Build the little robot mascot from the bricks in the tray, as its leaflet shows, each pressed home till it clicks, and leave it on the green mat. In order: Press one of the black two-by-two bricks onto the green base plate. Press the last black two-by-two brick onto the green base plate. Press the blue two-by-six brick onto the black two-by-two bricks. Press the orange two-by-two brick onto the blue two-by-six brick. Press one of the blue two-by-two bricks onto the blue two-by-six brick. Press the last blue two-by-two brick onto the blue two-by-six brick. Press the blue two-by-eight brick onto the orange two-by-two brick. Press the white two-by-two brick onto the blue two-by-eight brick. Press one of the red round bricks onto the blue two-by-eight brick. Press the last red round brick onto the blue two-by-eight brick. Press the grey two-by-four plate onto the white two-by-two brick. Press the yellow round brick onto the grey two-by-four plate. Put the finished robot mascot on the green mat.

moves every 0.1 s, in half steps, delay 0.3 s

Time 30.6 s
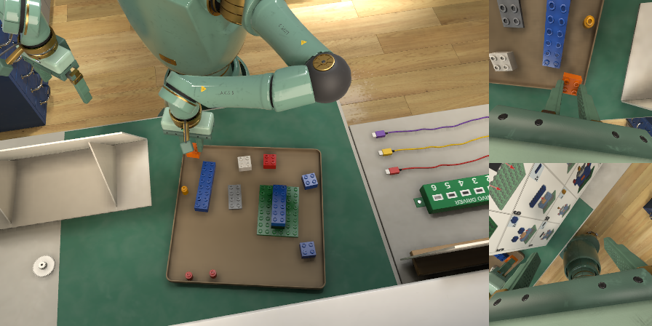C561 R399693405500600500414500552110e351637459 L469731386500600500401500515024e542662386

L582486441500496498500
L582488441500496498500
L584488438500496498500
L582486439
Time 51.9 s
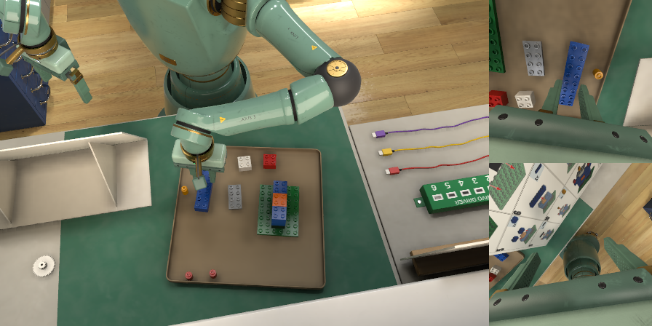C561 R399693405500600500414500551110e351637459 L474736368501600500401501514029e542669385

hold
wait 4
L503506495498498500500
L505514493
L503518495500498500500
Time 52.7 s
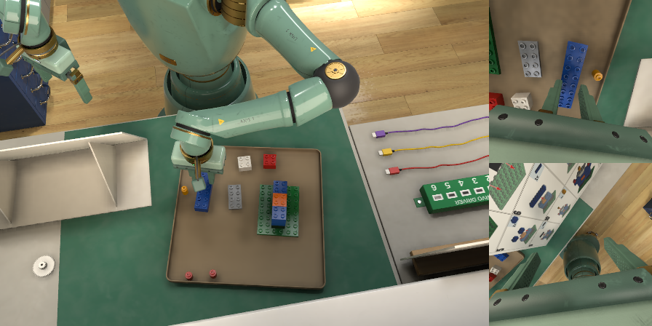C561 R399694405500600500414500552110e351637459 L474737368500600500401500514029e542669385

L500516500
L500508500
hold
L500500500500500502471
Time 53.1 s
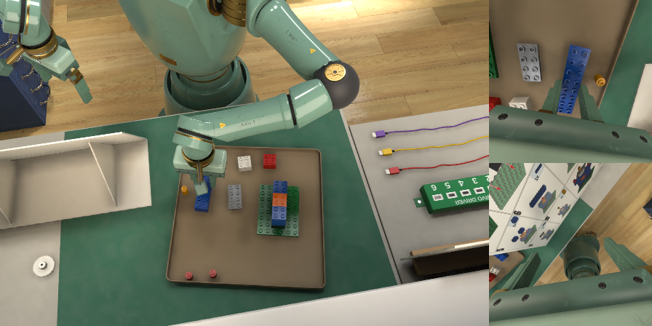C561 R399694405500600500414500552110e351637459 L474740367501600500401501513029e542671385

hold
hold
hold
hold
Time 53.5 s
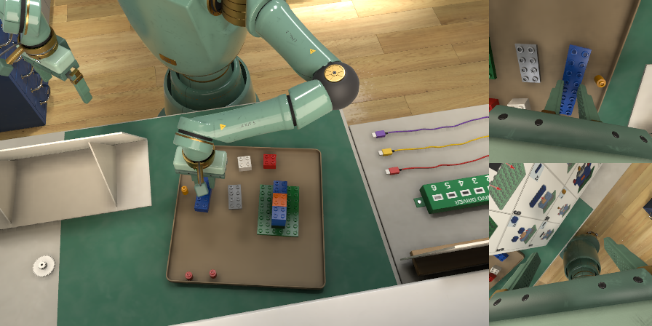C561 R399694405500600500414500552110e351637459 L474740367500600500401500513024e543671385

hold
L500486502
L504472499
L517454495
L536446489500498498500
L563450479
L586462469500496498500
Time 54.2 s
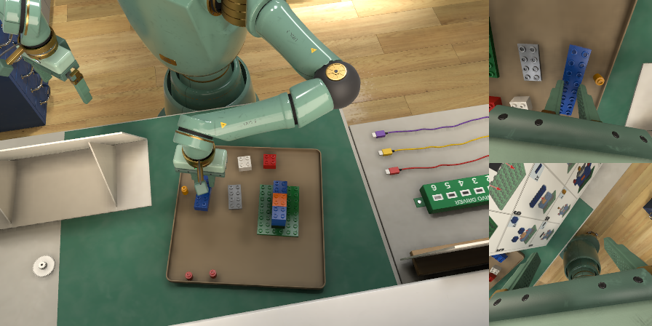C561 R399694405500600500414500552110e351637459 L475736366500600500401500513024e545669387

L597470466
L599470466502496498500
L597470466
L593472465499496496500
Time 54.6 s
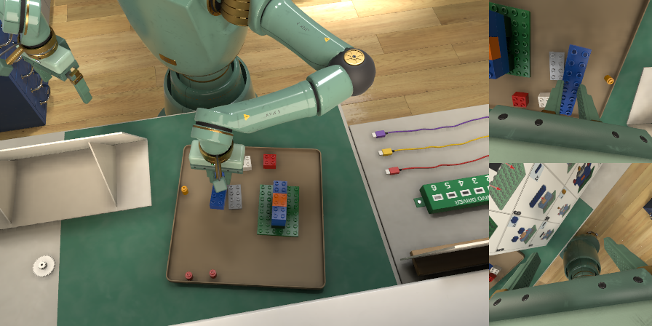C561 R399694405500600500414500552110e351637459 L490727361500600500401500511024e555670396

L584476469
L569484476500498498500
L544502485
L521516494
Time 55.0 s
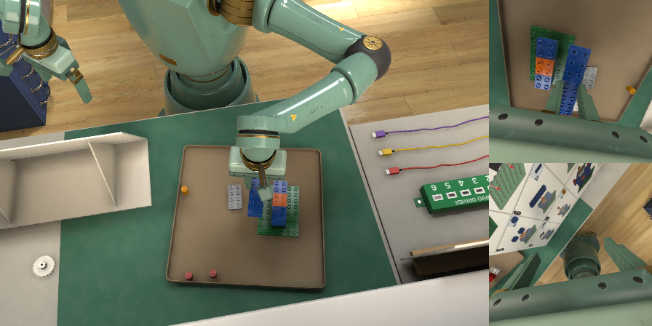C561 R399694405500600500414500552110e351637459 L510721354501600501400501509024e562672404

L508514498
hold
hold
L500498500
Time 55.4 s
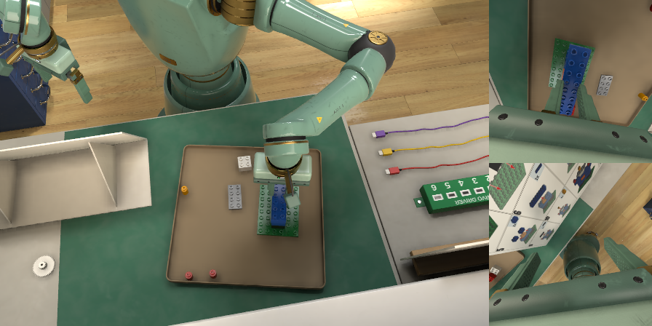C561 R399694405500600500414500552110e351637459 L518722352501600501400501508024e564672406

hold
L500502502
L500504502
L500504502
L500504500
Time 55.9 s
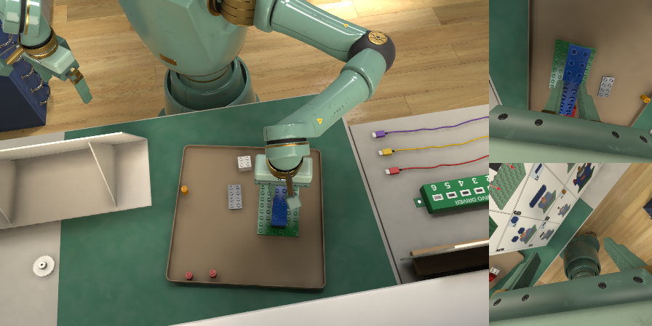C561 R399694405500600500414500552110e351637459 L518722352501600501400501508024e564672406

L500504500
L500504502
L500510502
L500516502
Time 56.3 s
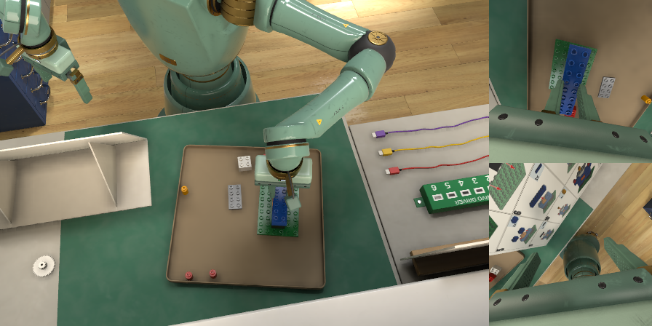C561 R399694405500600500414500552110e351637459 L518723352501600501400501508024e564672406

L500524502
L500530502
L502530502
hold
